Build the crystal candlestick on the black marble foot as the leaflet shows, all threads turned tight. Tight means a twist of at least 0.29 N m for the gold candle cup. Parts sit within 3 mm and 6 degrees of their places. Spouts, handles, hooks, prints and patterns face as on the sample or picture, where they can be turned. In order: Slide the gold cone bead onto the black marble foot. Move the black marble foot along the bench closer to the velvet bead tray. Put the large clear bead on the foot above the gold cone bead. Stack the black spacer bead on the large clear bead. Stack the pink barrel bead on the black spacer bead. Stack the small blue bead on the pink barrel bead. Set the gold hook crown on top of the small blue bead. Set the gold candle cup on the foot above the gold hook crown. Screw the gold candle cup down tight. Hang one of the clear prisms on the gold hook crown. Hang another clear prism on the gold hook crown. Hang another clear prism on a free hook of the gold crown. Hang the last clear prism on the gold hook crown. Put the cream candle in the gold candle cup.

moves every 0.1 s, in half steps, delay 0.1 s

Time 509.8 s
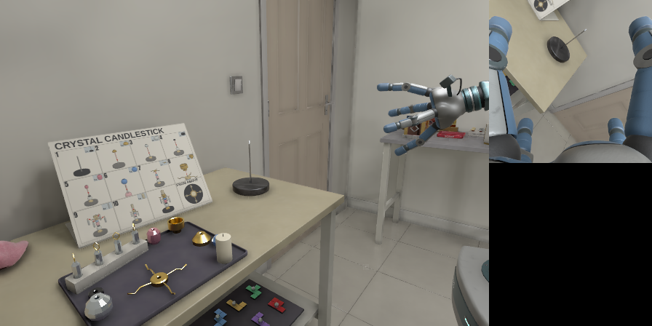C516 R601533451417531546546491588160t500407658i593500658m500593658r407500658e658486365

hold
R500494500
R500480500e500482500
R500464500e500464500
R500454500e499456498
R500452500e499458496
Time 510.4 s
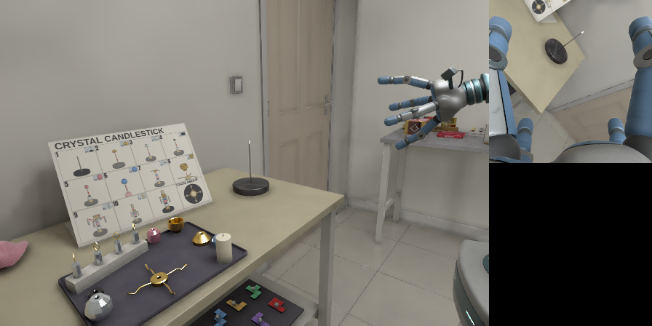C516 R601528451417531547546491588160t500407658i593500658m500593658r407500658e658482364

R500452500e499458498
R500460500e501458502
R500476500e502460506
hold
hold
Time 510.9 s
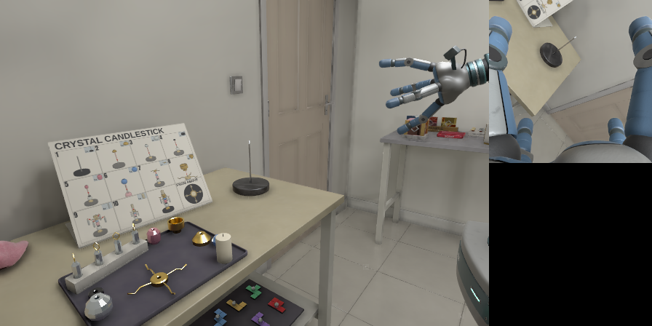C516 R601518451417531547546491588160t500407658i593500658m500593658r407500658e658470365

hold
hold
hold
hold
Re492500501
hold
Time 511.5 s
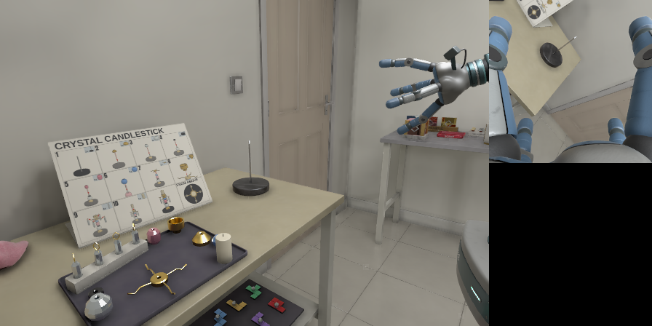C516 R602518451417531547546491588160t500407658i593500658m500593658r407500658e658470365

R498500501
hold
hold
hold
B506500499
B520500497
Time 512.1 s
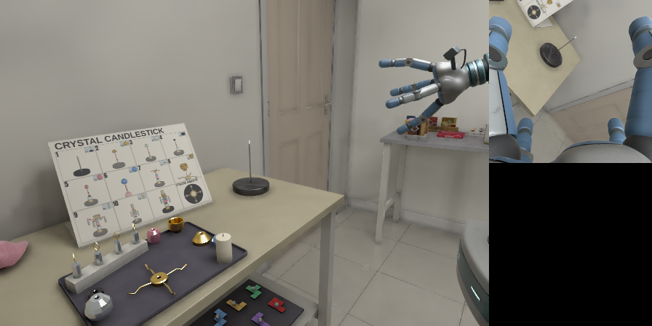C516 R601518452417531546546491588160t500407658i593500658m500593658r407500658e657470365

B536500495
B545500493
B546500493
B539500494
B525500496
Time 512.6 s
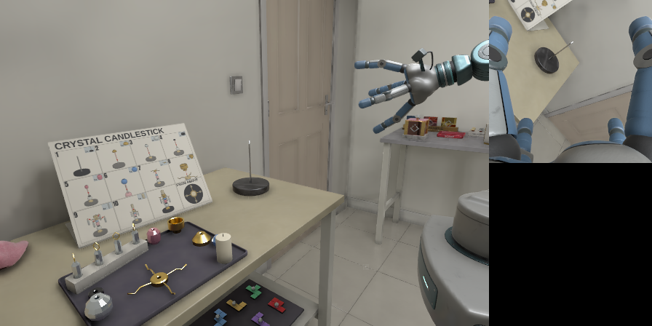C516 R586518459418531548548491588160t500407658i593500658m500593658r407500658e641470372

B511500496
B507500490
B513500477
R496500501 B523499462
B532498449
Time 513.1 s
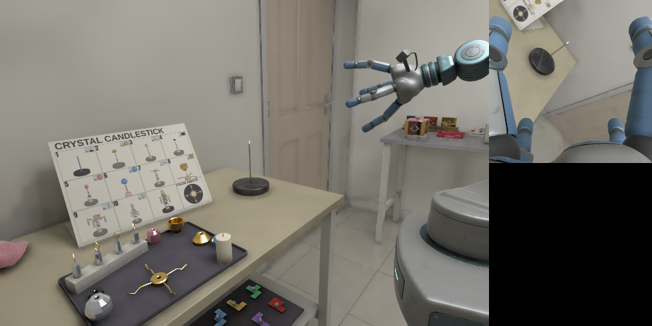C516 R582518464420531551551491586160t500407658i593500658m500593658r407500658e633470375

R501500502 B538498440
B542497434
B545497429
B547497427
R500500500 B547497429
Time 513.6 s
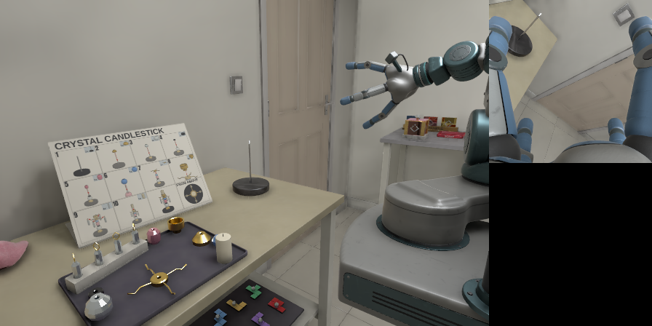C516 R589518480434531568570491571160t500407658i593500658m500593658r407500658e618470381

B544497431
B540497437
B535498447
B528498459
B519499471
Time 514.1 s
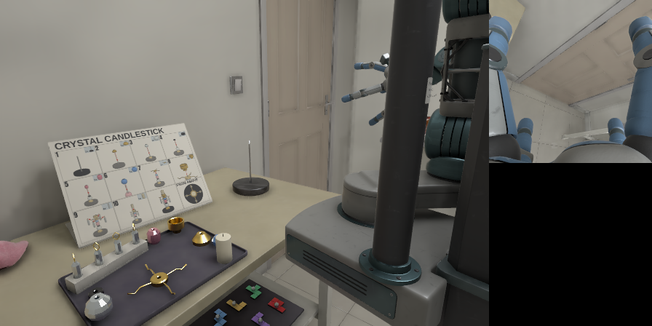C516 R600518495453531583585491552160t500407658i593500658m500593658r407500658e603470392

B511499484
R499498498
hold
hold
hold
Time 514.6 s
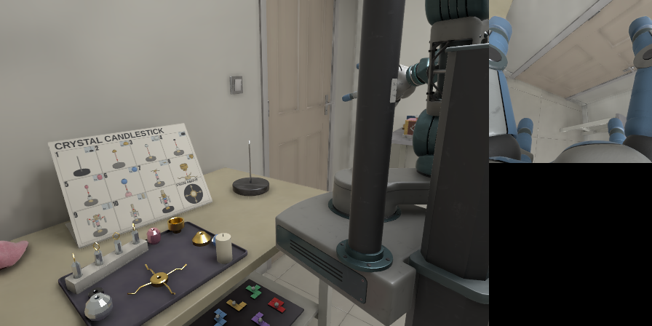C516 R602518498458531585588491547160t500407658i593500658m500593658r407500658e600470395

hold
R498500501 B500500500
R493502504498498501500
R480508511495496504500
R464514518491492505500
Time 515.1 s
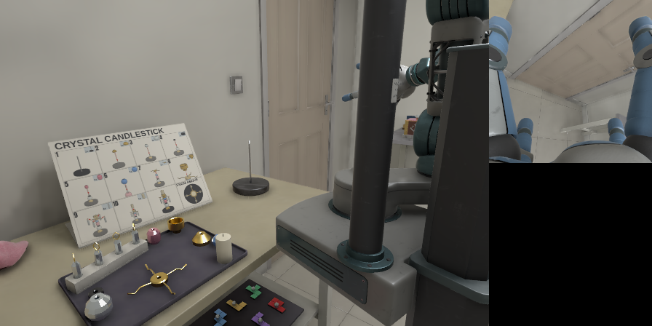C516 R601518499457531584587492548160t500407658i593500658m500593658r407500658e600470396

R447520524487488506500
R429526528484486508500
R413532531480484509500
R396536528476480510500e520498542
R379542523472478509500e518496549
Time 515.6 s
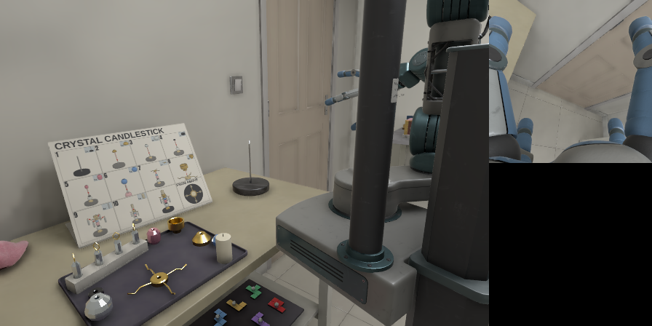C516 R586524505446538575582504557160t500407658i593500658m500593658r407500658e602470402

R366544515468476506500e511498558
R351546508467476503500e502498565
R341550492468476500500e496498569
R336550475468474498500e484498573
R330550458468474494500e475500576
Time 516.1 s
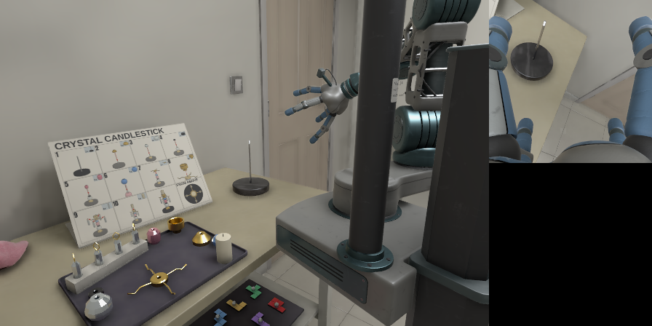C516 R544538507429554545566528570160t500407658i593500658m500593658r407500658e604470422

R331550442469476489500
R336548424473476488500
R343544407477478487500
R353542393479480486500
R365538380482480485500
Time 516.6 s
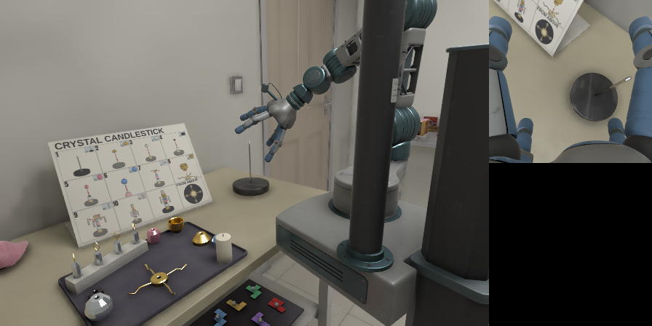C516 R501552487429569513554541574160t500407658i593500658m500593658r407500658e590469440

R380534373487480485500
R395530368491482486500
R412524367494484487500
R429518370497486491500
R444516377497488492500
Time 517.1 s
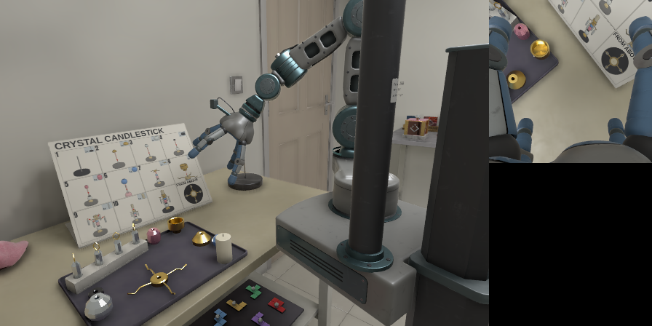C516 R474560457437578496548543577160t500407658i593500658m500593658r407500658e574469448

R456514386498488494500
R465510396499490496500
R476506409499492498500
R484504425499492498500
R489502442
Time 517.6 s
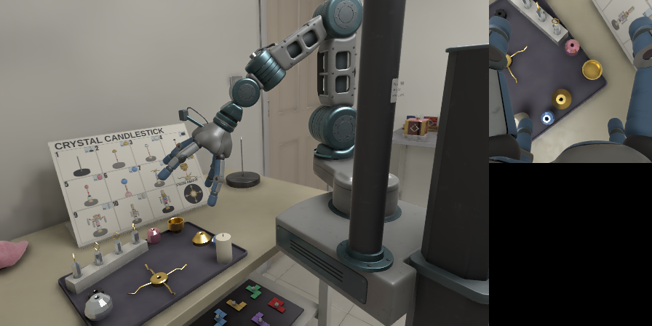C516 R463563427442581489543541581160t500407658i593500658m500593658r407500658e558469447

R493502460498496501500
R497502480
R500500494500498500500
R502500499
hold
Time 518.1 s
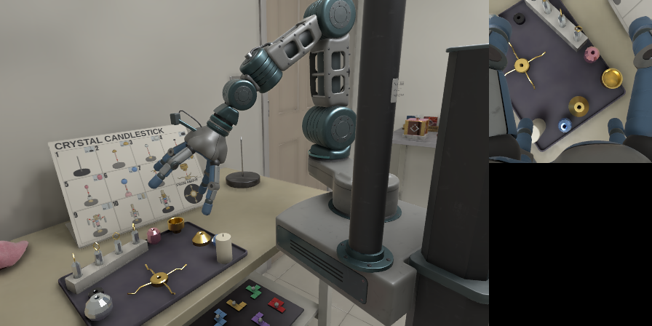C516 R461564418443581487540542582160t500407658i593500658m500593658r407500658e554469446

hold
R501502502503496495500t500507500i493500500m500493500r507500500
R503504503509490491500t500512500i488500500m500488500r512500500
R504510507515482487500t500511500
R508516510517478482500t500511499i489500499m500489499r511500499
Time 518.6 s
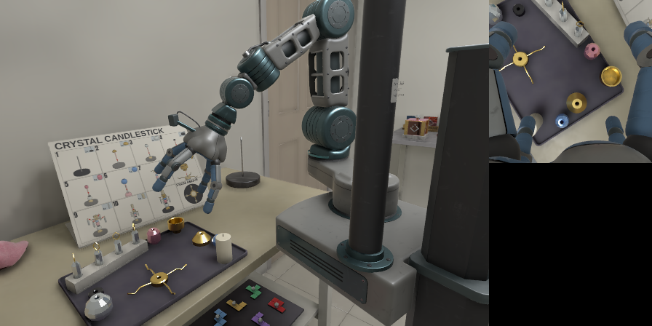C516 R461564419447584488537536586151t500416658i585500658m500585658r415500658e553469446

R508520510518476479500t500511500i489500500m500489500r511500500
R509520509518476477500t500511500i489500500m500489500r511500500
R509520509516474478500t500512500i488500500m500488500r512500500
R510522511514474479500t500512500i489500500m500489500r511500500
R508522512514474479500t500511500i489500500m500489500r511500500
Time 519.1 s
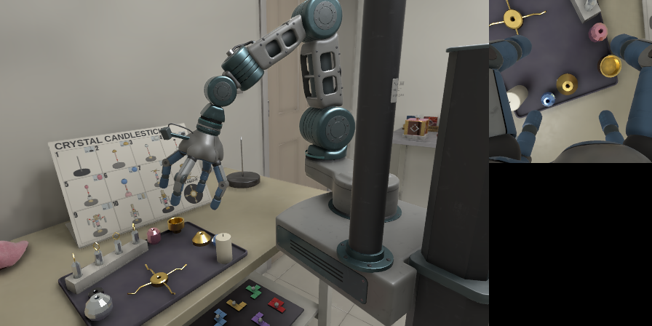C516 R464570421467594492521516596118t500432658i569500658m500569658r431500658e546470444

R508522510514474479500t500512500i489500500m500489500r511500500
R507520508511474477500t500512500i489500500m500489500r511500500
R507520508511472477500t500512500i488500500m500488500r512500500
R507524508509474478500t500512500i488500500m500488500r512500500
R504528505508476480500t500512500i488500500m500488500r512500500
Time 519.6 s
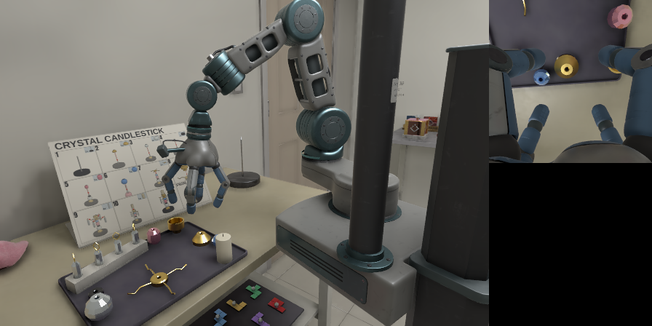C516 R467576424489599497498503600084t500450658i554500658m500554658r446500658e535472441

R503536503507480483500t500507500i488500500m500488500r512500500
R501538502504486488500t500506500i489500500m500489500r511500500
R501526502i494500500m500494500r506500500
Rt500503499i497500499m500497499r503500499
R502500499500500500500t500506499i493500498m500493498r507500498
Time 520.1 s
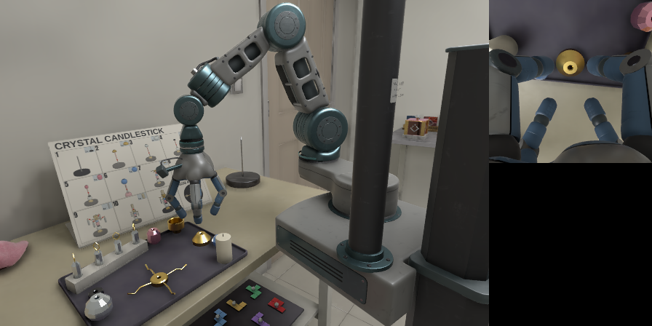C516 R468584425500600500485500599059t500461658i539500658m500539658r461500658e524475438

R500498500t500501500i499500500m500499500r501500500
hold
R500502500t500504501i497500501m500497501r503500501
R500518500
R500534500t500505500i495500500m500495500r505500500
